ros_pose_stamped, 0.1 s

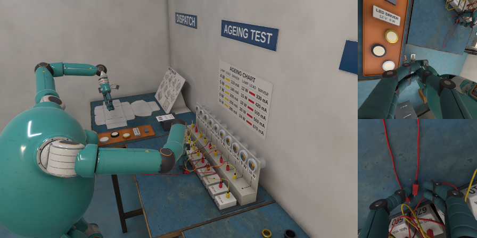R 559 -87 26, 3 -3 -100, 62 79 0, 23, tips 0 -21 145, 12 20 147, -12 20 147. L 360 395 230, -2 -51 -86, -3 -86 51, 0, tips 0 5 144, 12 -3 146, -12 -3 146. Base. Camera 36 -984 824, 44 78 -45, 86 -51 -3
right_pose: {position: {x: 0.5588, y: -0.0869, z: 0.0260}, orientation: {x: 0.326, y: 0.945, z: -0.009, w: 0.019}}
right_gripper: {position: 0.0234}
right_thumb: {thumb_x: 0.0000, thumb_y: -0.0206, thumb_z: 0.1454}
right_index: {index_x: 0.0115, index_y: 0.0197, index_z: 0.1466}
right_middle: {middle_x: -0.0115, middle_y: 0.0200, middle_z: 0.1470}
left_pose: {position: {x: 0.3601, y: 0.3952, z: 0.2300}, orientation: {x: 0.964, y: -0.017, z: -0.006, w: 0.265}}
left_gripper: {position: 0.0000}
left_thumb: {thumb_x: 0.0000, thumb_y: 0.0054, thumb_z: 0.1444}
left_index: {index_x: 0.0115, index_y: -0.0028, index_z: 0.1459}
left_middle: {middle_x: -0.0115, middle_y: -0.0026, middle_z: 0.1462}
base: {forward: 0.0000, left: 0.0000, turn_left: 0.000}

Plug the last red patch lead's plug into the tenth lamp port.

right_pose: {position: {x: 0.5581, y: -0.0877, z: 0.0160}, orientation: {x: 0.326, y: 0.945, z: -0.008, w: 0.019}}
right_gripper: {position: 0.0232}
right_thumb: {thumb_x: 0.0000, thumb_y: -0.0201, thumb_z: 0.1455}
right_index: {index_x: 0.0115, index_y: 0.0193, index_z: 0.1467}
right_middle: {middle_x: -0.0115, middle_y: 0.0199, middle_z: 0.1470}
left_pose: {position: {x: 0.3600, y: 0.3952, z: 0.2300}, orientation: {x: 0.964, y: -0.017, z: -0.006, w: 0.265}}
left_gripper: {position: 0.0005}
left_thumb: {thumb_x: 0.0000, thumb_y: 0.0041, thumb_z: 0.1444}
left_index: {index_x: 0.0115, index_y: -0.0025, index_z: 0.1451}
left_middle: {middle_x: -0.0115, middle_y: -0.0022, middle_z: 0.1456}
base: {forward: 0.0000, left: 0.0001, turn_left: 0.000}
